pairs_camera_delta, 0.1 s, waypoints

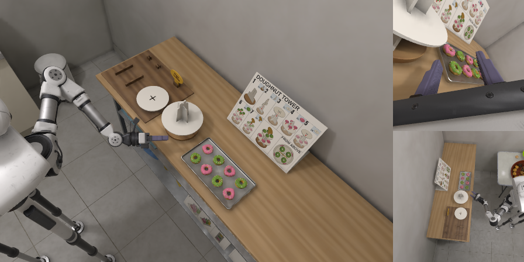R -147 34 1327, 98 -2 18, 18 -7 -98, 57. Base. Camera 1247, 6 -54 -84

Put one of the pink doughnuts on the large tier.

position x=+30 y=+26 z=-15 rotation rx=+13.1 ry=+3.0 rz=+14.2 grip=+9 | base forward=-1 left=+0 turn_left=+0.0
